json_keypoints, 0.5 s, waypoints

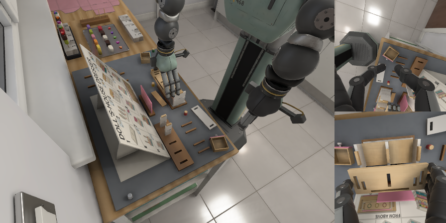R 477 -78 920, 0 0 -100, 21 98 0, 126, tips 0 -83 140, 23 78 145, 0 78 145, -23 78 144. L 445 277 1011, 0 0 -100, 100 2 0, 16, tips 0 17 145, 23 -103 129, 0 -16 147, -23 -103 129. Base. Camera 834 341 1471, -40 -43 -81, -78 63 5
{"right": {"points": [477.5, -77.9, 1040.1, 462.1, -149.6, 920.3, 492.4, -6.6, 920.0], "thumb": [0.0, -83.3, 140.5], "index": [23.0, 77.7, 144.7], "middle": [0.0, 78.0, 144.6], "ring": [-23.0, 77.9, 144.5]}, "left": {"points": [444.6, 277.0, 1130.9, 463.1, 277.2, 1011.0, 427.0, 276.4, 1010.8], "thumb": [0.0, 17.3, 145.2], "index": [23.0, -103.1, 128.6], "middle": [0.0, -16.4, 147.0], "ring": [-23.0, -102.6, 129.2]}, "base": [0.0, 0.0, 0.000]}

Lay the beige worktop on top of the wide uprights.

{"right": {"points": [442.8, -71.3, 1036.0, 428.0, -141.5, 915.2, 458.2, 1.5, 916.8], "thumb": [0.0, -67.3, 147.5], "index": [23.0, 68.6, 148.0], "middle": [0.0, 70.8, 147.5], "ring": [-23.0, 70.9, 147.5]}, "left": {"points": [444.5, 276.9, 1130.9, 462.9, 277.2, 1011.0, 427.1, 276.4, 1010.8], "thumb": [0.0, 17.2, 145.2], "index": [23.0, -103.6, 128.9], "middle": [0.0, -16.3, 147.0], "ring": [-23.0, -101.9, 129.5]}}
